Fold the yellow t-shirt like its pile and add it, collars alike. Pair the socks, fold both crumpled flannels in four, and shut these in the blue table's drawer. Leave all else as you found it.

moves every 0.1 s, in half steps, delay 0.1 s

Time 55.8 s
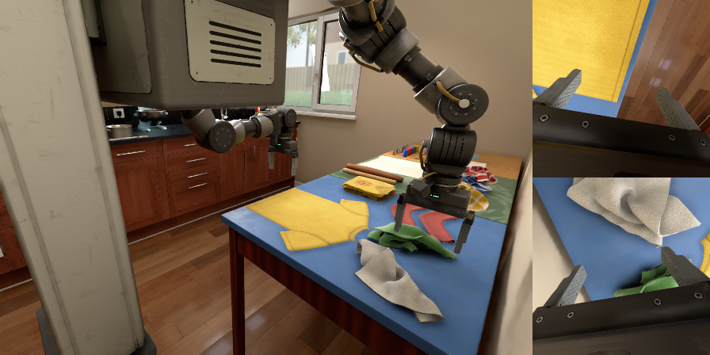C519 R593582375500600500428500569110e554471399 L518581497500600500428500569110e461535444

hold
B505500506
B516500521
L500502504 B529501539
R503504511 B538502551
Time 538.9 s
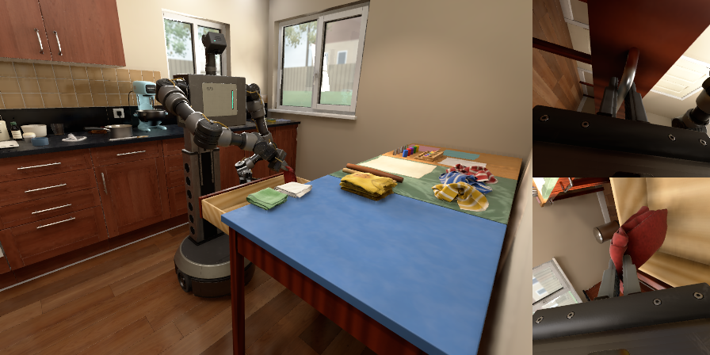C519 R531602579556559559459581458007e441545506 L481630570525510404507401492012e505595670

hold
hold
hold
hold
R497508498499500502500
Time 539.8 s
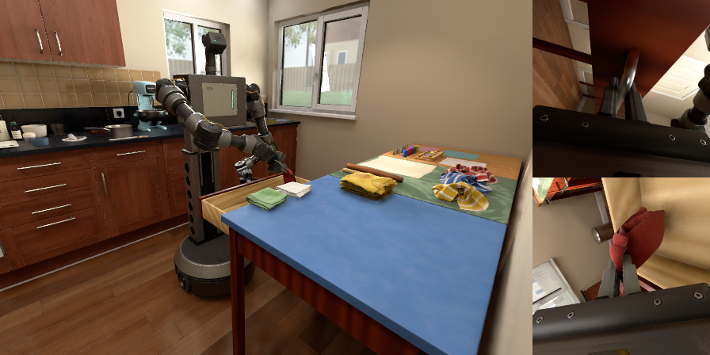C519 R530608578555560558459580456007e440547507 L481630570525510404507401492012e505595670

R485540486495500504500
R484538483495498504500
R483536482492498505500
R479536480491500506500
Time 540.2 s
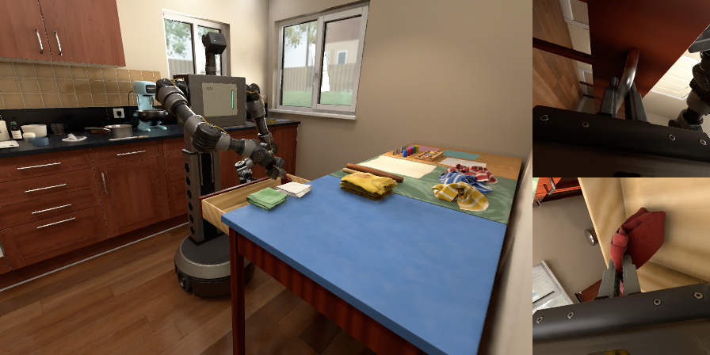C519 R527615575553564556457577453007e439549507 L481630570525510404507401492012e505595670

R476536478491500506500
R475536476493500508500
R475534476493500508500
R477532477493500508500
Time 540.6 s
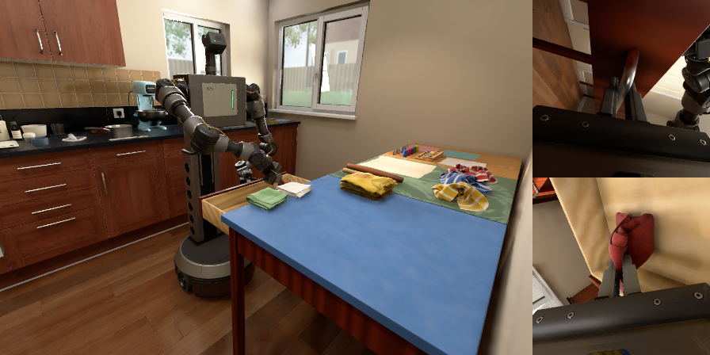C519 R522622571550569553453572450007e437550506 L481630570525510404507401492012e505595670

R477532477492500505500
R475534476491500506500
R475532476491500506500
R480528479493500508500
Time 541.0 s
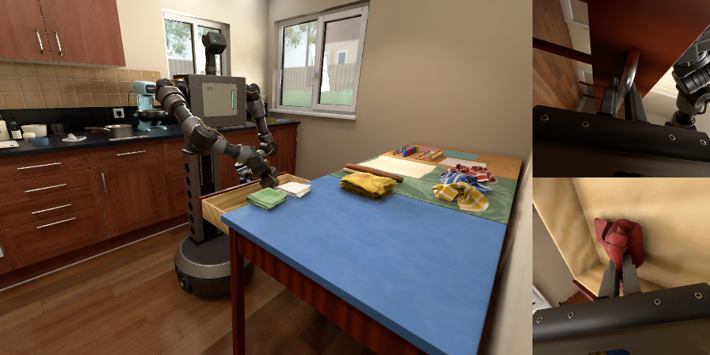C519 R518629566547573549450568447007e435551505 L481630570525510404507401492012e505595670

R482524480494500506500
R485518486495498504500
R490514489
R496508495497500501500
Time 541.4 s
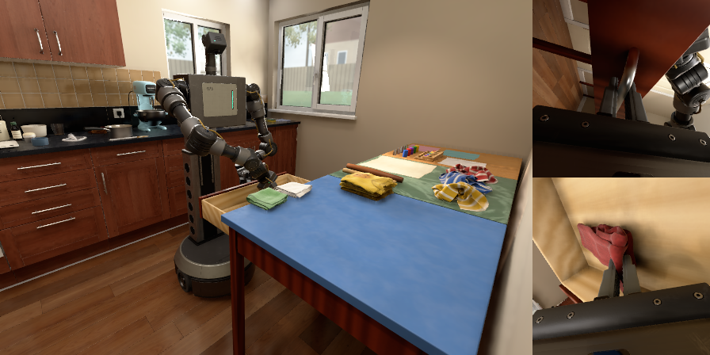C519 R515633563545576547448565444007e434551505 L481630570525510404507401492012e505595670

R498502499
hold
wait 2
R497496498
R493492496502500501500
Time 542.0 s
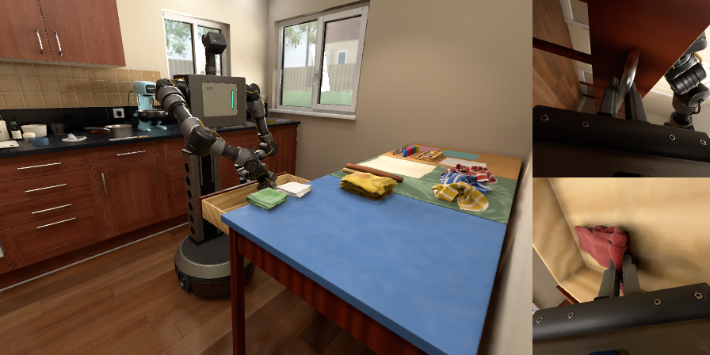C519 R515633563545576546448565444007e434551504 L481630570525510404507401492012e505595670

R491488492503500499500
R487488490504500498500
R487492487504500498500e484494483
R486496489504500498500e486492485
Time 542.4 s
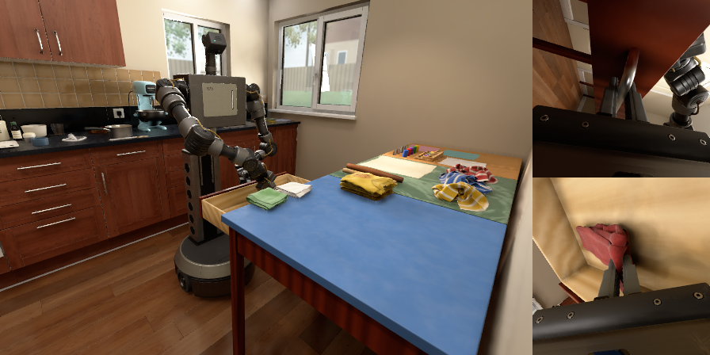C519 R513631561546575548448566446007e431551502 L481630570525510404507401492012e505595670

R487500487e484498488
R485504486e483502490
R486506489e485504493
R489506491501500498500e490502494
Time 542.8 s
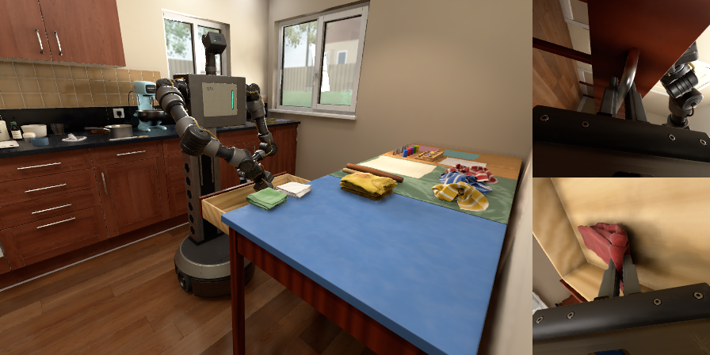C519 R510632559546574549449567447007e428551500 L481630570525510404507401492012e505594670

R491506495
R491506495
R495504497
hold
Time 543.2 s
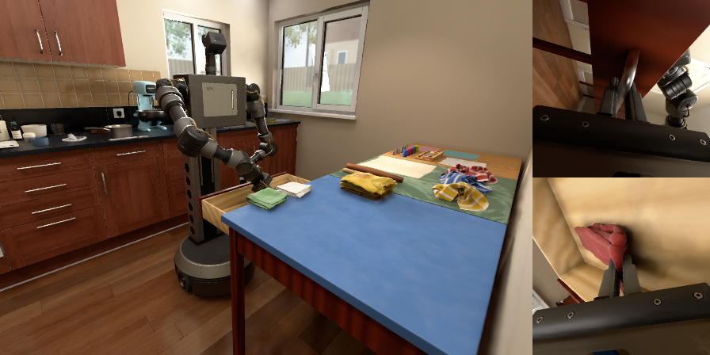C519 R509633557547573549449568447007e427551499 L481630570525510404507401492012e505595670

hold
hold
hold
R500500500500500500519
hold
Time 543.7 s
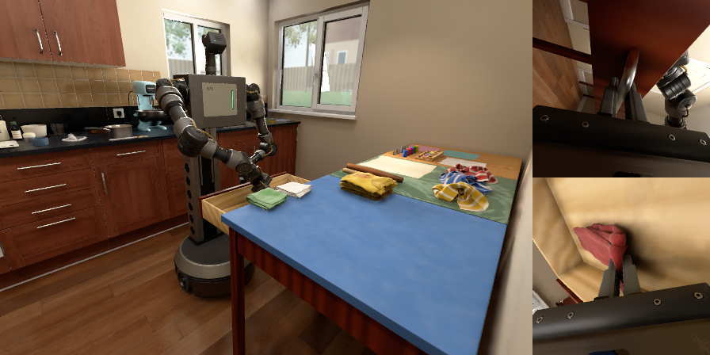C519 R509633557547573550449568447013e427551499 L481630570525510404507401492012e505595670

hold
hold
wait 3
R494496494
R487494487
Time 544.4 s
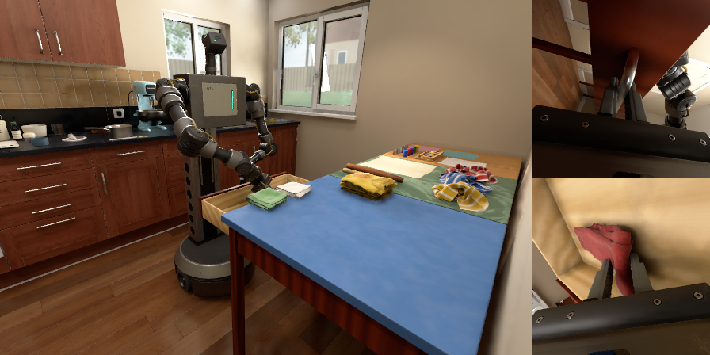C519 R509633557547573550449568447026e427551499 L481630570525510404507401492012e505595670

R480490479
R475488476
R477482477
R478480478500504500500
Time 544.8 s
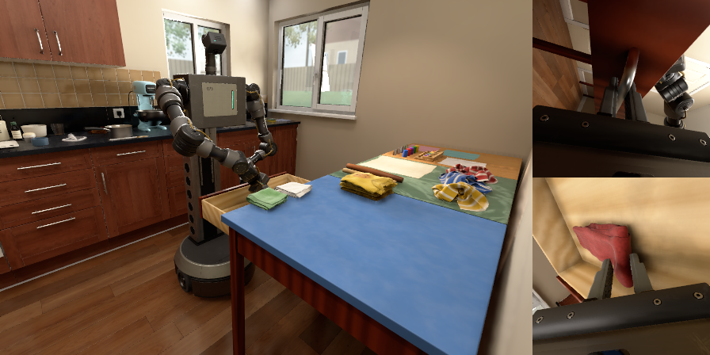C519 R504631553547573549449568447026e422549495 L481630570525510404507401492012e505595670

R483476482499506502500
R484474483498510503500
R489468487496512502500
R491464488496512502500
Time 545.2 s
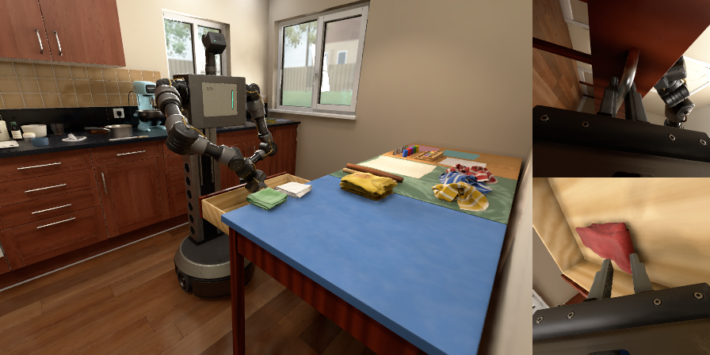C519 R502626549549575545445567449026e418546491 L481630570525510404507401492012e505595670

R494464491498510503500
R495468492498508503500
R498474496498506503500
R499480497499506502500
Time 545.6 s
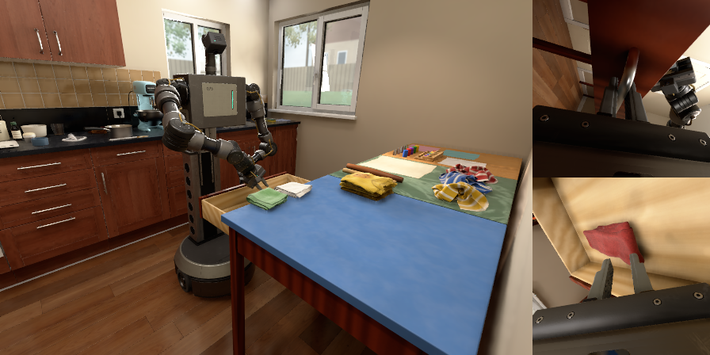C519 R501619548550576541441565452026e417543488 L481630570525510404507401492012e505595670

R498488499
hold
hold
hold
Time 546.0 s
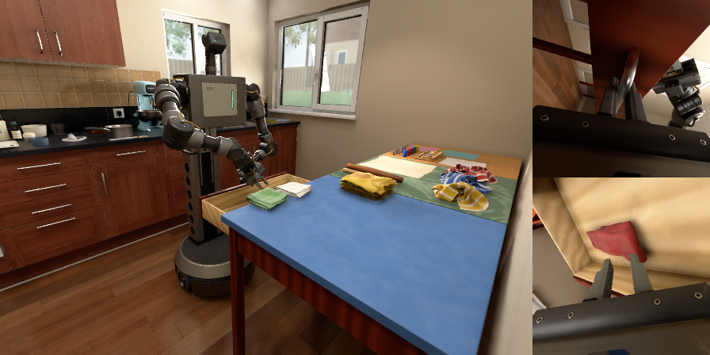C519 R501618548550577540440564453026e416542488 L481630570525510404507401492012e505595670

R499492497499506497536
R500482496500514496500
R501470491501522494500
R500464488503528495500
R501462487503534495500
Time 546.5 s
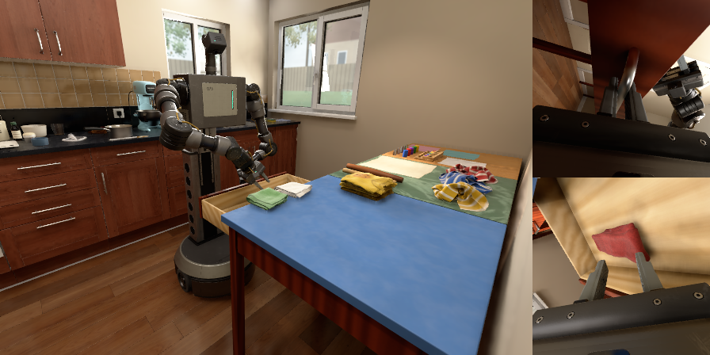C519 R501614546556575535437566459056e413542486 L481630570525510404507401492012e505595670

R502462485501534494500e482498491
R504466486502534492500e487498494
R505468484502534492500e488504497
R504474486502534492500e489512503
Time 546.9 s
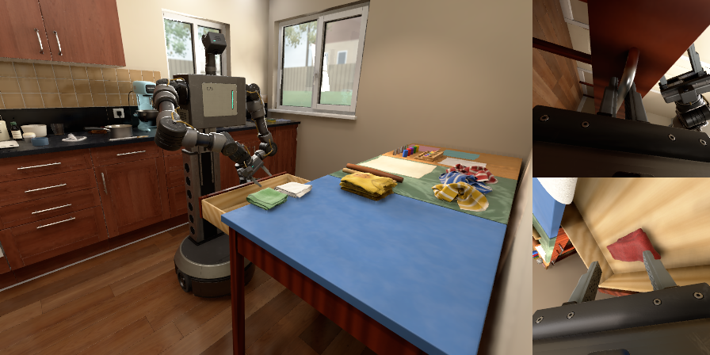C519 R502607543566572522432570476062e410542485 L481630570525510404507401492012e505595670

R507478485502534492500
R507484485502534492500
R508488486502534492500
R510492487499532490500
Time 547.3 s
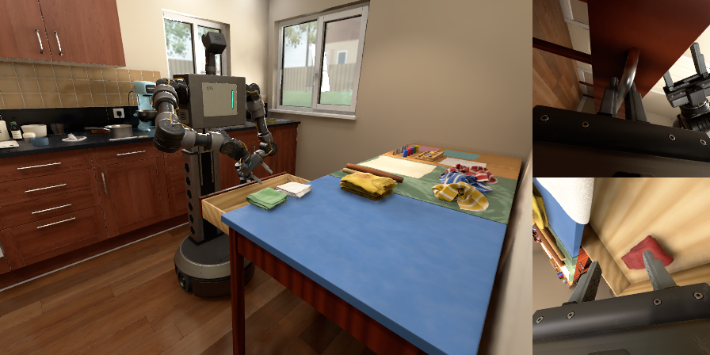C519 R503603541573568507432573493062e408546487 L481630570525510404507401492012e505594670

R512494488497532486500
R511496486494530482500
R509496485493530481500e494544525
R510498483493530481500
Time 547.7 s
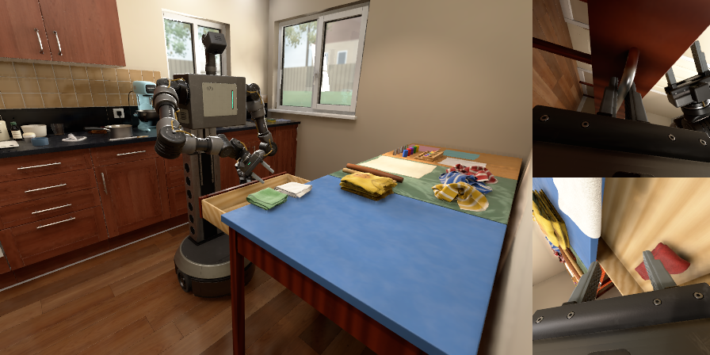C519 R505602538579561490439579505062e407554491 L481630570525510404507401492012e505594670

R513500482494530482500
R514500481494530482500
R515502479493530481500
R515502479493530481500e576526560
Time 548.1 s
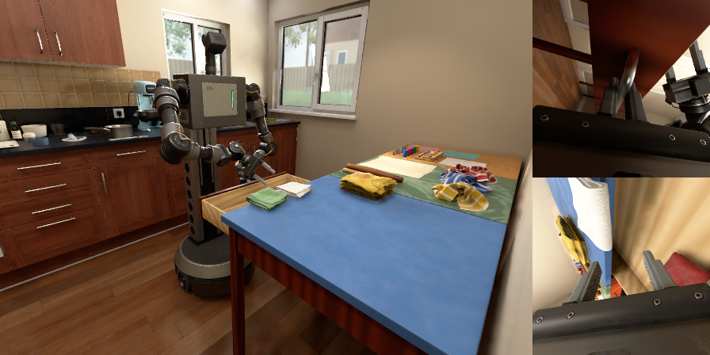C519 R508602535581551472450586513062e415559498 L481630570525510404507401492012e505594670

R516504477493530481500e560544574
R517508480493530481500e536566587
R517510480493530481500e496596603
R514510481491528483500e477596603
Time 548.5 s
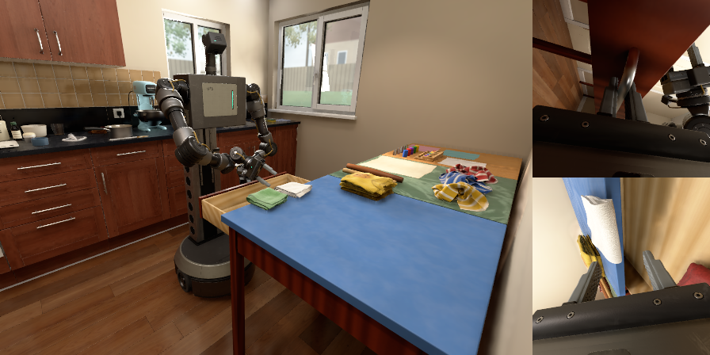C519 R511603531579541455464591518062e422570512 L481630570525510404507401492012e505595670

R510512480492526486500e477576591
R509508485493520489500e490546567
R506508490495514492500e497530547
Re499516525
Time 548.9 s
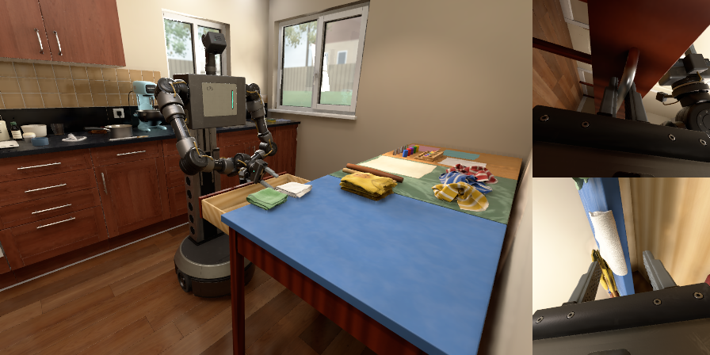C519 R513606528574533441474595520062e419581526 L481630570525510404507401492012e505595670

hold
hold
hold
R508500495
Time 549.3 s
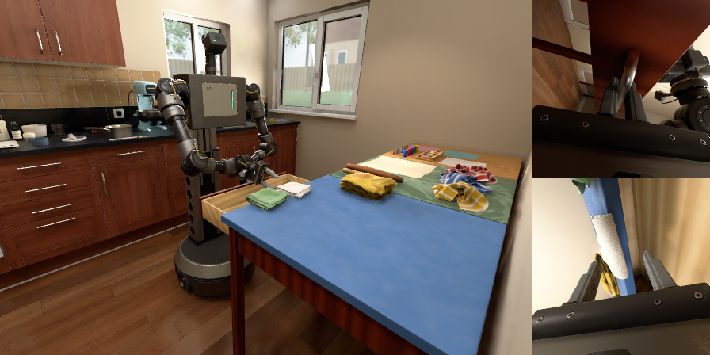C519 R513606527573531440475595519062e419582527 L481630570525510404507401492012e505595670

R514500488e498502503
R524500480501502498500e494506506
R529502475e492508509
R532502475e495506509
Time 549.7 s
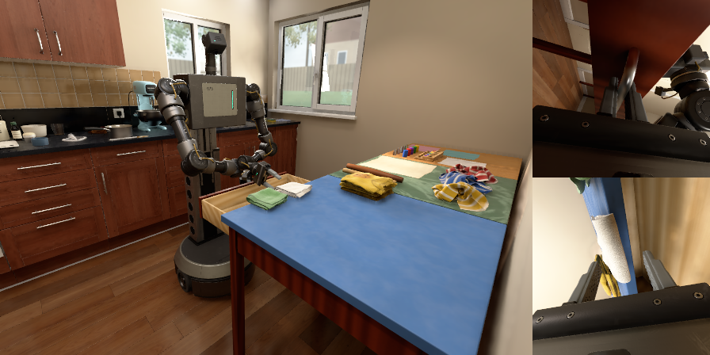C519 R518606524573531439476595520062e418583528 L481630570525510404507401492012e505595670

R531502472
R529502475
R524502480
R518500485
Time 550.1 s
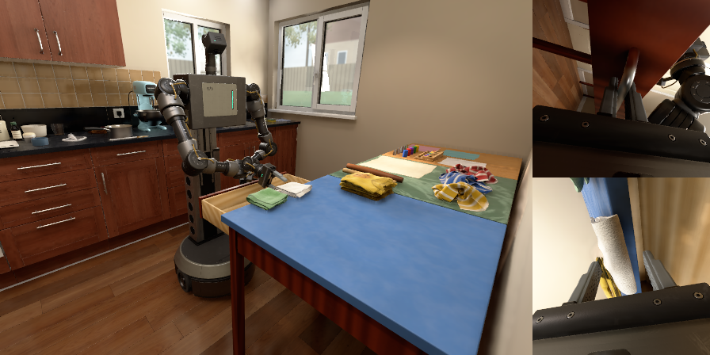C519 R523607519573531439476595520062e419582528 L481630570525510404507401492012e505595670

R513500489
hold
R502500497499500497500
hold
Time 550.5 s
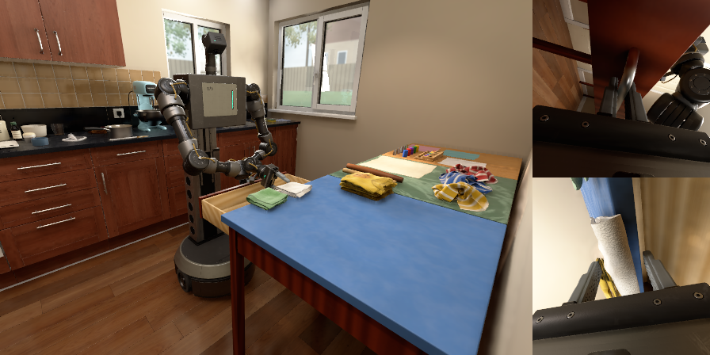C519 R525607517573531439477595520062e420582528 L481630570525510404507401492012e505595670

R498500499500500500500
hold
R499498502
hold
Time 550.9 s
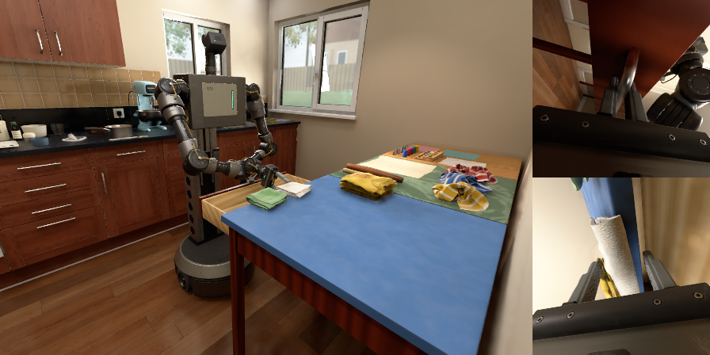C519 R525607517573531439477595520062e420582528 L481630570525510404507401492012e505595670

R499498502500500500460
R498500499500500500460
R498500499500500500460
R498500499500500500460
R499498502500500500490
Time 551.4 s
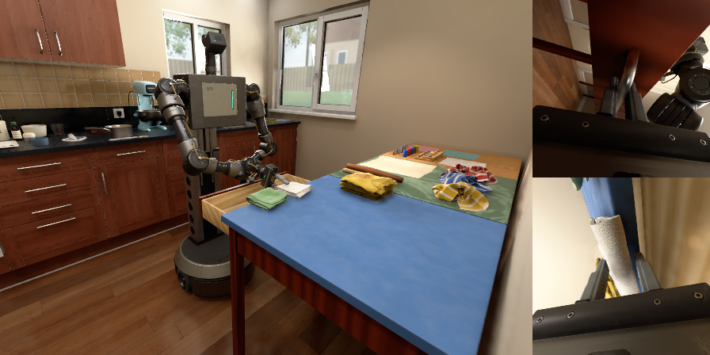C519 R525607517573531439477595520025e420582528 L481630570525510404507401492012e505595670

R499500502500500500491
R499502502500500500490
R500500500500500500490
R500500500500500500492
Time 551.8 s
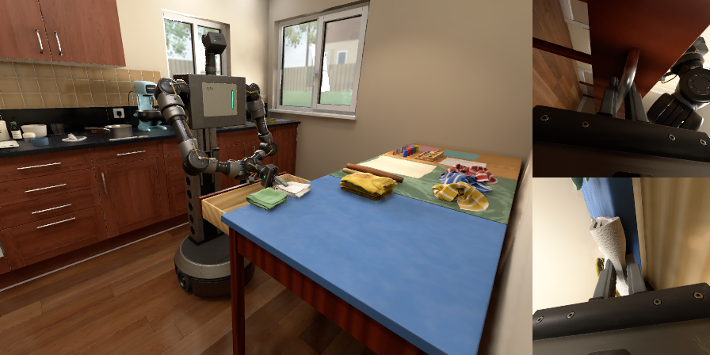C519 R525607517573530439477595520016e420582528 L481630570525510404507401492012e505594670

R500500500500500500492
R498500499500500500492
R498500499500500500494
R498502499500500500494
